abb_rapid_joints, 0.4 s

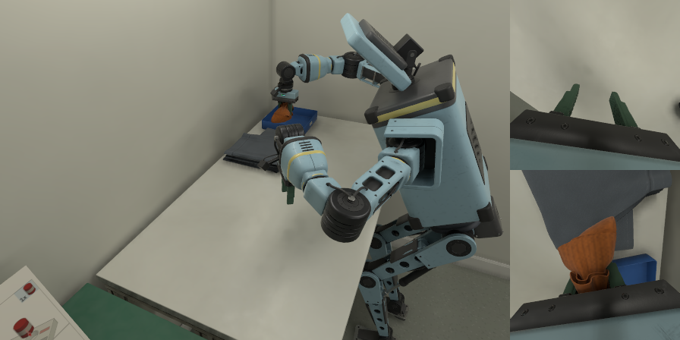R joints 128 31 -98 73 98 -90 -48, 614 -219 138, -1 0 -100, 100 -2 -1, 34. L joints 108 78 -69 129 95 -100 85, 381 359 147, 0 0 -100, 57 -82 0, 56. Torso joints 377. Base. Camera 73 1219 839, 37 -75 -55, -90 -43 -2
T_ROB_R: MoveAbsJ [127.5,31.3,-97.5,73.2,98.1,-89.6,-47.8], vmax, fine, tool0;
T_ROB_R: g_MoveTo 33.7;
T_ROB_L: MoveAbsJ [108.3,78.3,-68.8,128.6,94.6,-99.6,85.3], vmax, fine, tool0;
T_ROB_L: g_MoveTo 56.0;
Set_torso [377.1];
Set_base [0.0,0.0,0.0];

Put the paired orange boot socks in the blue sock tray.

T_ROB_R: MoveAbsJ [127.4,31.8,-97.5,73.0,98.0,-89.7,-48.5], vmax, fine, tool0;
T_ROB_R: g_MoveTo 32.9;
T_ROB_L: MoveAbsJ [108.3,78.2,-68.8,128.6,94.6,-99.7,85.3], vmax, fine, tool0;
Set_base [0.3,-0.1,0.0];
